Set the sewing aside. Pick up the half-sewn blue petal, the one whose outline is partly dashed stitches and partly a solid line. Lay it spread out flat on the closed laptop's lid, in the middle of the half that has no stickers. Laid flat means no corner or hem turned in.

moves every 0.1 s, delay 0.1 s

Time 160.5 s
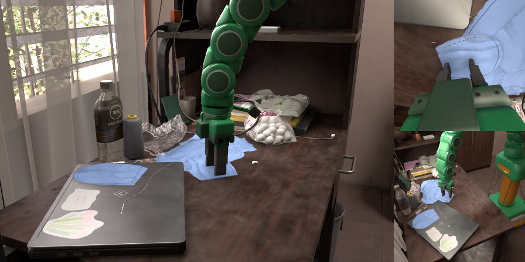C518 R510596470500600500467500594045e552477465

R501503499500500500490
R501503500500500500494
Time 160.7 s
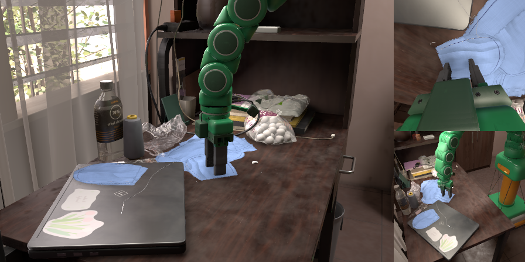C518 R510596469500600500467500594035e552477465

hold
hold
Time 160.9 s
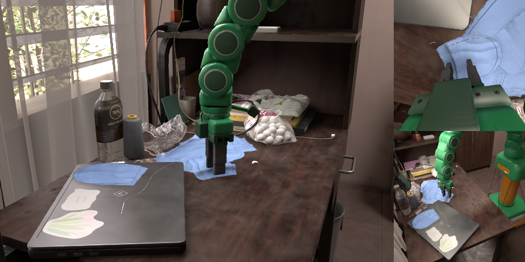C518 R510596470500600500467500594031e552477465

hold
R501503499500500500490
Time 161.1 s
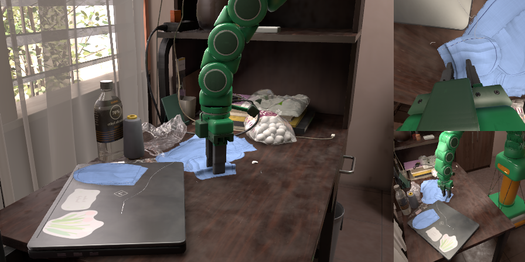C518 R510596470500600500467500594031e552477465

R501503499500500500490
R500503499500500500496
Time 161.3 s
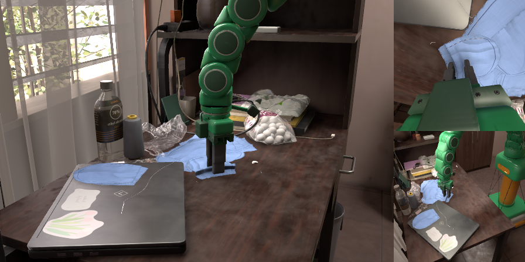C518 R510596469500600500467500594022e552477465

hold
hold
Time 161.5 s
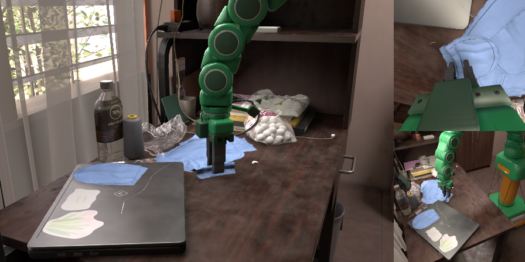C518 R510596469500600500467500594018e552477465

hold
R501503500500499500491
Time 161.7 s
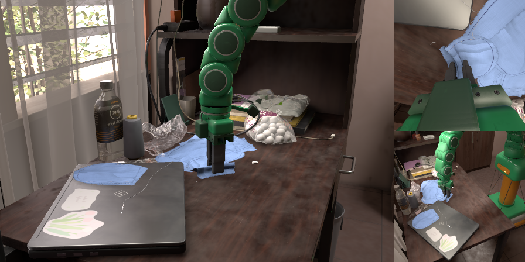C518 R510596469500600500467500594018e552477465

R501503500500499500491
R500503500500500500495
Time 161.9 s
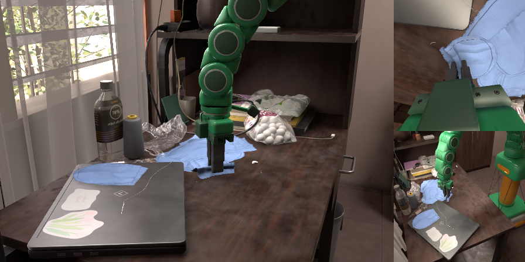C518 R510596469500600500466500594011e552477465

R500503500500500500495
R501503500500500500495
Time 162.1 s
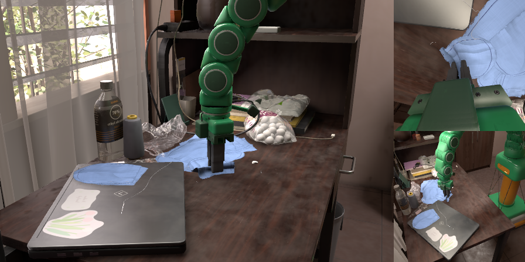C518 R510596469500600500467500594008e552477465

R501503500500500500495
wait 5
R499492503
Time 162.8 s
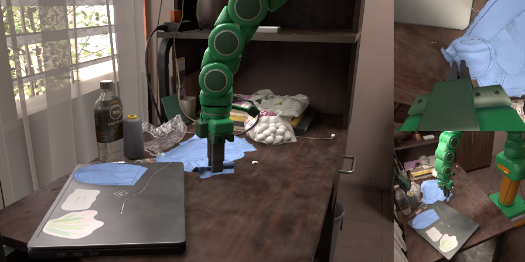C518 R510596469500600500467500594008e552477465

R498480507
R496468509
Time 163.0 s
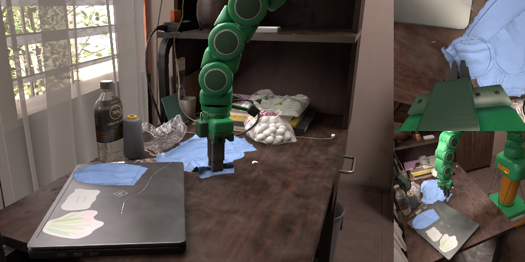C518 R509594470499600500467500594008e554474466

R495461509
R493458508e510477501
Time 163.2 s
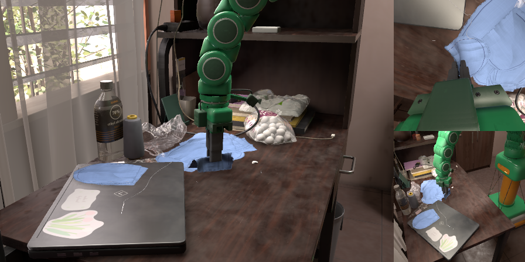C518 R509586472500600500467500594008e556468466

R492458506
R493464503
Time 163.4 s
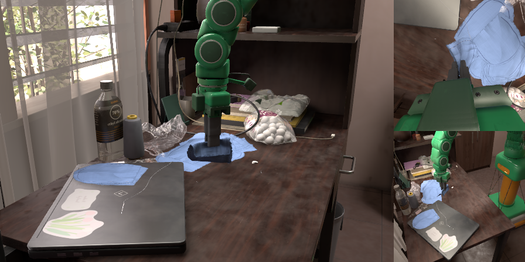C518 R506574474499600500467500594008e558463467

R494475500
R496487499
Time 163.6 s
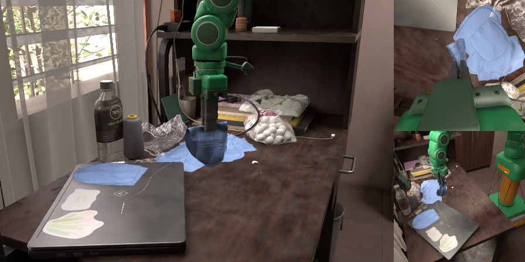C518 R506569474500600500467500594008e559460466

hold
hold
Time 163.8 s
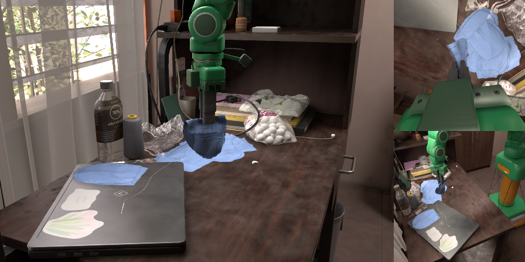C518 R505567474500600500467500594008e559460466

hold
hold
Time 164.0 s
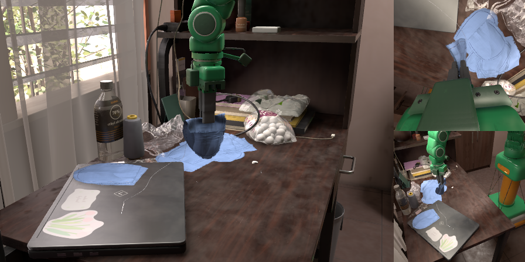C518 R505567474500600500467500594008e559460466

hold
hold
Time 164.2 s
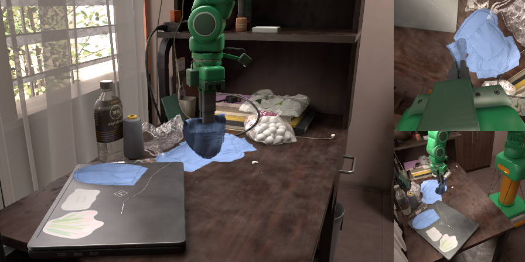C518 R505567474500600500467500594008e559460466

hold
hold
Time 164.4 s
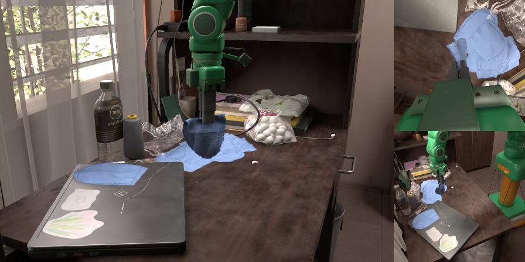C518 R505567474500600500467500594008e559460466

hold
hold
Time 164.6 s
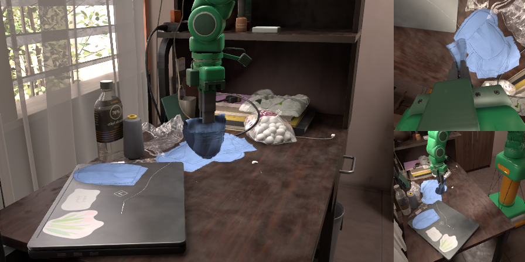C518 R505567474500600500467500594008e559460466

hold
R494499492500502500500
R486499482500505500500
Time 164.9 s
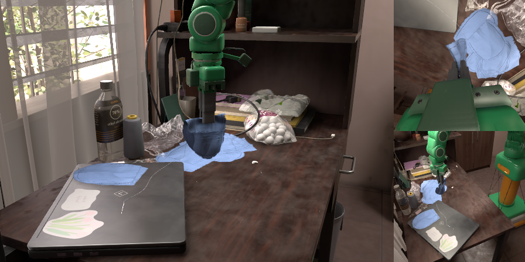C518 R504567473500600500468500595008e558460464

R478499472501507500500
R472499464500508500500
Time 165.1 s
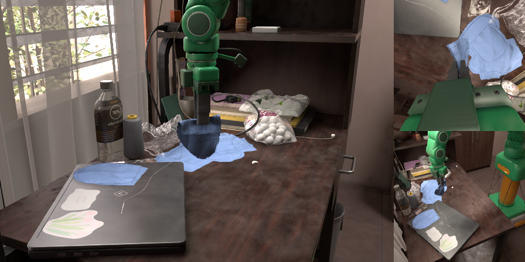C518 R499567467500600500473500596008e554461459

R469498459500509500500
R467497459500510501500
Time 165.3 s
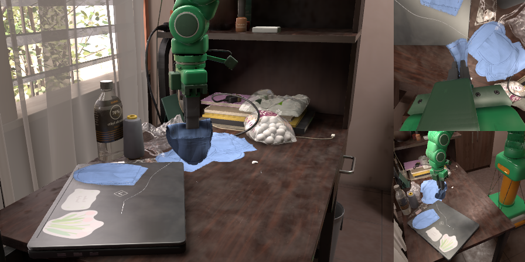C518 R492566458500600500480500598008e549463451

R468499458500510501500
R469499460500509501500
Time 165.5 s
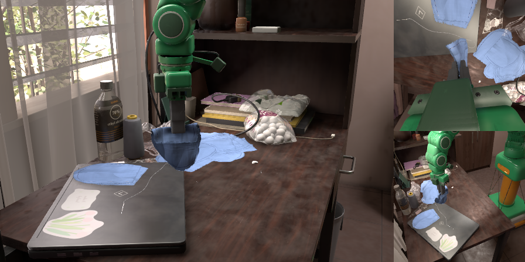C518 R485566449500600500487500599008e544466442

R477504463500507500500
R486509465499504500500
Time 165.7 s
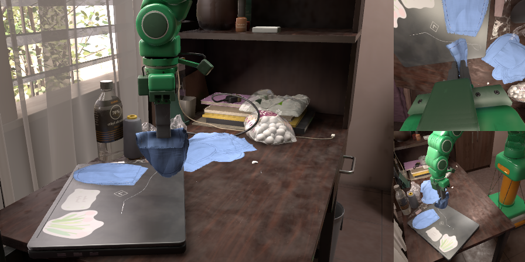C518 R479567441501600501493499600008e540470435

R495514469499502501500
R500517473
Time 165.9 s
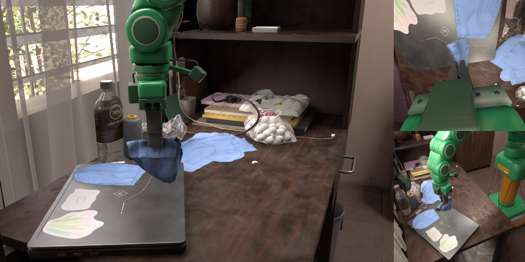C518 R478570433500600500495500600008e538472430

R502517476500500500500
R502517479
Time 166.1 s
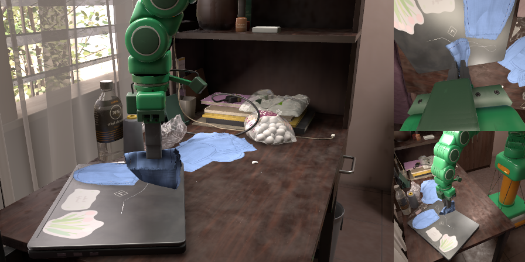C518 R478575427500600500495500600008e538474427

R501517480
R501517480
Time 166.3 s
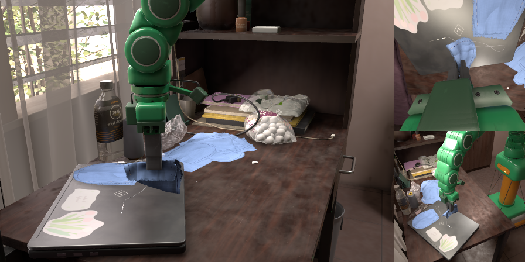C518 R479578424500600500495500600008e537476424

R501516481
R501515484
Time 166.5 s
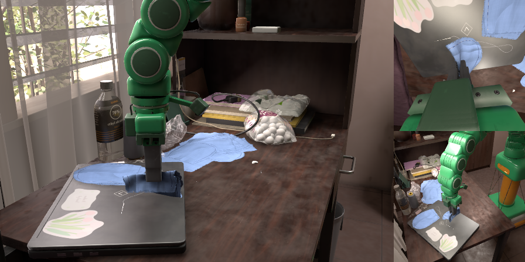C518 R479582418500600500495500600008e536479420

R501514492502500500500
R500513501505500501500
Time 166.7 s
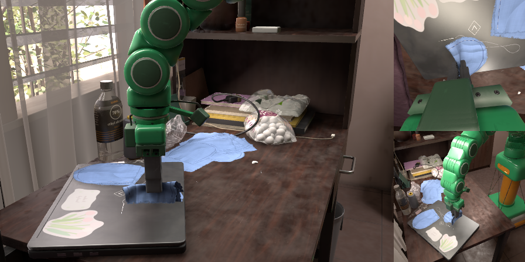C518 R479585417500600502495498600008e536481418

R499511505507500501500
R499509504508500501500
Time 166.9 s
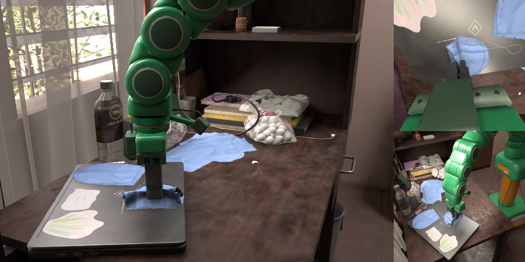C518 R479588418500600507495493600008e535483416

R500507502507500501500
R500506501504500500500
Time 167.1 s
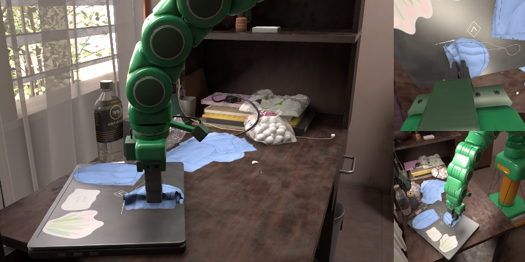C518 R479590419499599513495487599008e535484413

R501504500502500500500
hold
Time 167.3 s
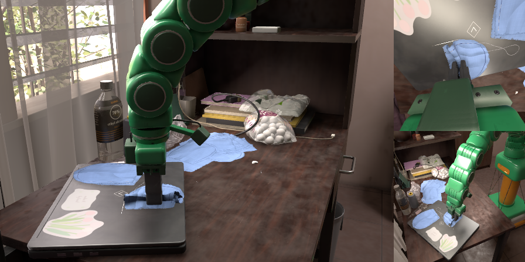C518 R479590419499599514495486599008e535484413

hold
R501503500500500499510
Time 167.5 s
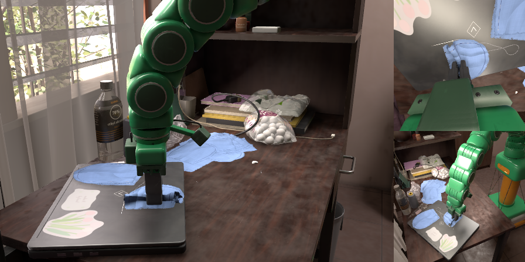C518 R479590419499599514495486599008e535484413

R501503500500500499508
hold
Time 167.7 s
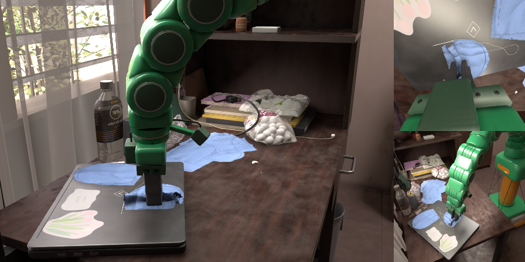C518 R479589419499599514495486599016e535484413

hold
R501503500500500500516
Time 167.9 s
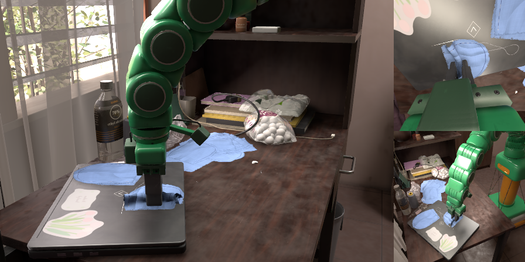C518 R479589419499599514495486599015e535484413

hold
R501502500501500500530
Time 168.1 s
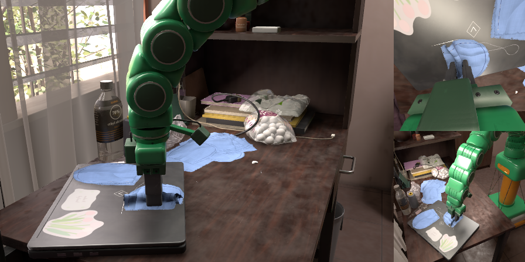C518 R479589419499599513495486599037e535484413

hold
R500503499500500500500
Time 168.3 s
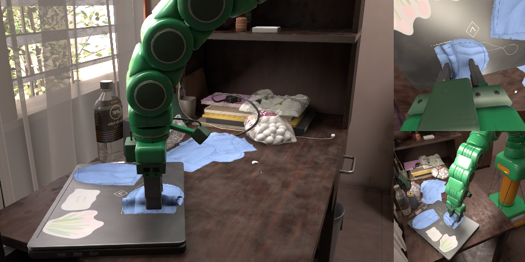C518 R479589419499599514495486599047e535484413

R498500499498500501500
R495497500496499503500
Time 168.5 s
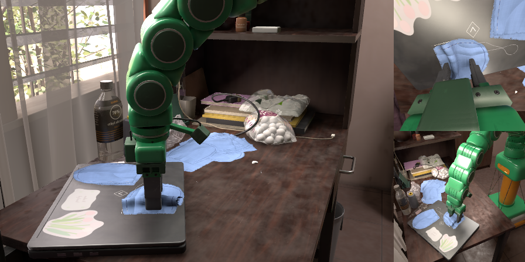C518 R478589419498599511495488599047e535484413

R490497501494499505500
R486499502492500505500
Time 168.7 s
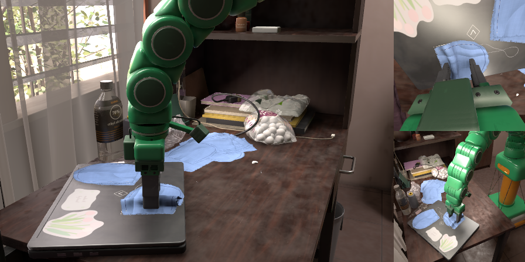C518 R476588419494600506495493600047e535483416

R488503502493500504500
R493505500495500503500
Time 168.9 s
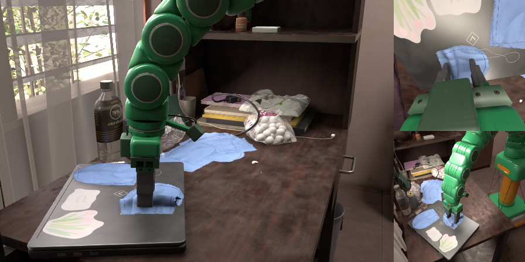C518 R473589419492600501495498600047e535484419

R498504500497500501500e501506503
R500503500499500500518
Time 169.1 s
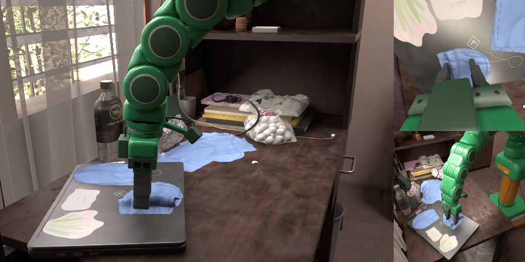C518 R473590419491600499495500600047e535485420

hold
hold
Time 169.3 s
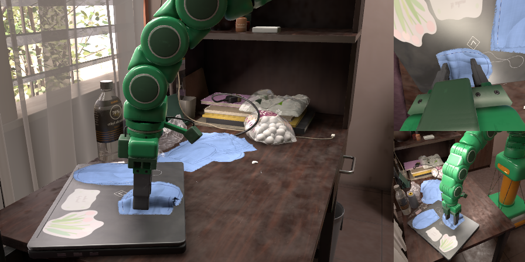C518 R473590419491600500495500600065e535485420

hold
R500503500500500500519
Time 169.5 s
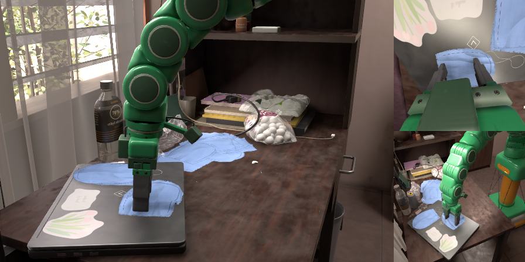C518 R473590419491600500495500600072e535485420

hold
hold
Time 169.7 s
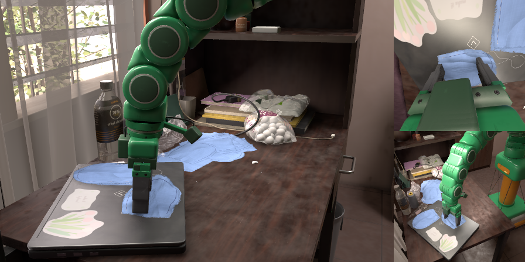C518 R473590419491600500495500600083e535486420

hold
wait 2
R502492501
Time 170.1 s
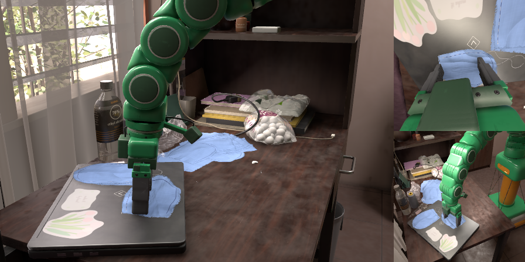C518 R473590419491600500495500600083e535486420

R505481502500500500507
R509471505
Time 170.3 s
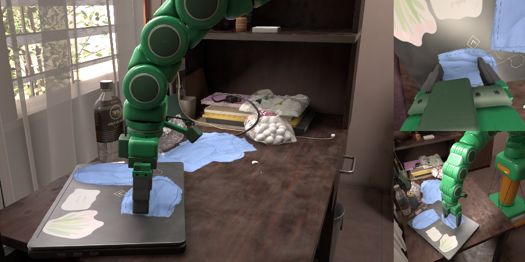C518 R474586420491600500495500600084e536482421

R514467508500500500510
R515472509
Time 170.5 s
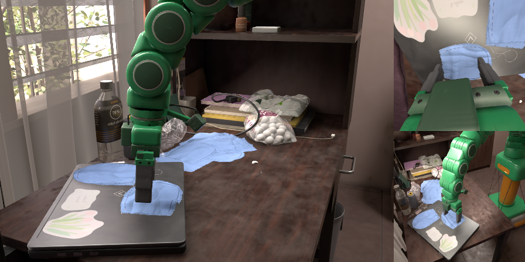C518 R476580421491600500495500600084e540475423

R513478507
R507488504
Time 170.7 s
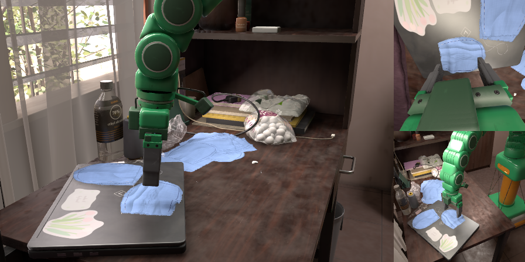C518 R480574423491600499495500600094e542470425

hold
hold
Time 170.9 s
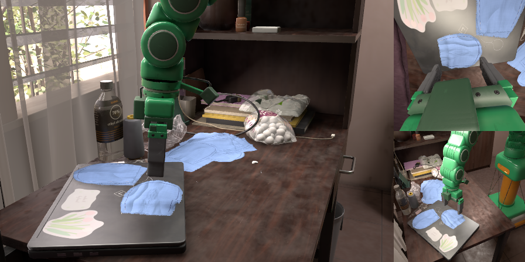C518 R480573423491600500495500600094e543469426

hold
hold
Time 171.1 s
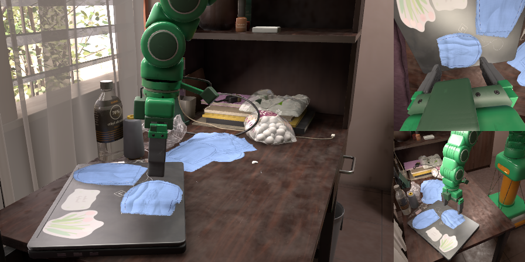C518 R480573423491600500495500600094e543469426

hold
hold
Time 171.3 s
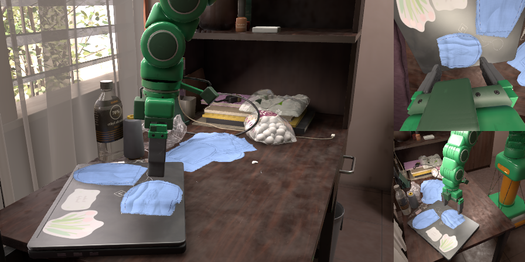C518 R480573423491600500495500600094e543469426

hold
hold
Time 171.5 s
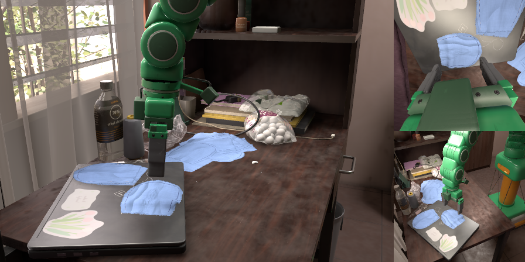C518 R480573423491600500495500600094e543469426

hold
hold
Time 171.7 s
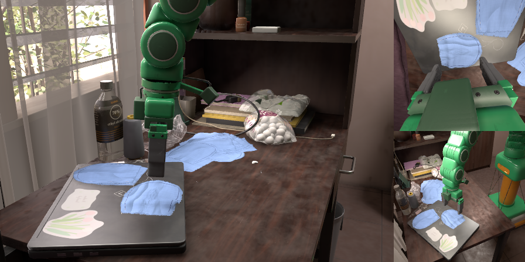C518 R480573423491600500495500600094e543469426

done
